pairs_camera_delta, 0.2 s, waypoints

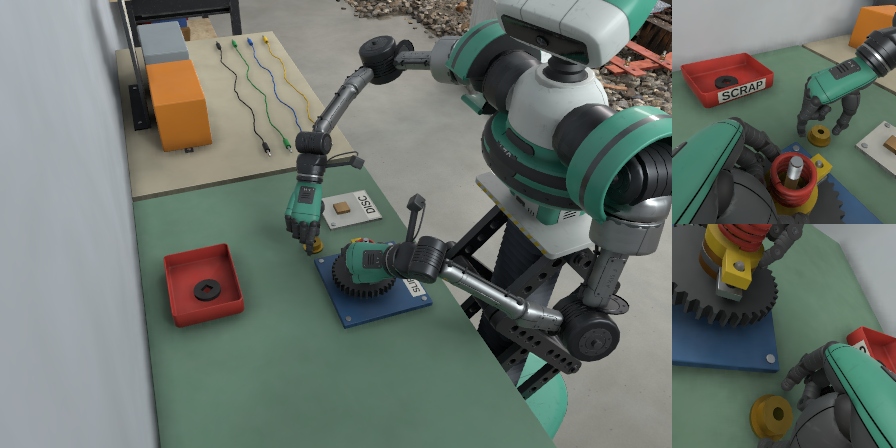R -53 39 1263, 1 76 65, -19 64 -75, 33, tips 15 14 124, 15 80 125, 7 44 74, -10 40 66, -21 39 60. L 58 66 1130, 4 13 99, 100 4 -5, 30, tips 15 -16 124, 16 -76 126, 7 -45 63, -10 -43 56, -22 -41 51. Base. Camera 869, 1 -76 -65

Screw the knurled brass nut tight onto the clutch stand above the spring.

R: position x=+0 y=+2 z=+3 grip=-7 thumb thumb_x=+0 thumb_y=+5 thumb_z=+0 index index_x=+0 index_y=-5 index_z=+0 middle middle_x=+0 middle_y=+0 middle_z=+0 ring ring_x=-1 ring_y=+0 ring_z=-1 little little_x=+0 little_y=+0 little_z=+0 | L: position x=+0 y=+0 z=+0 grip=-14 thumb thumb_x=+0 thumb_y=-1 thumb_z=+0 index index_x=+0 index_y=+1 index_z=+0 middle middle_x=+0 middle_y=+0 middle_z=+0 ring ring_x=+0 ring_y=+0 ring_z=+0 little little_x=+0 little_y=+0 little_z=+0 | base forward=+0 left=+0 turn_left=+0.0
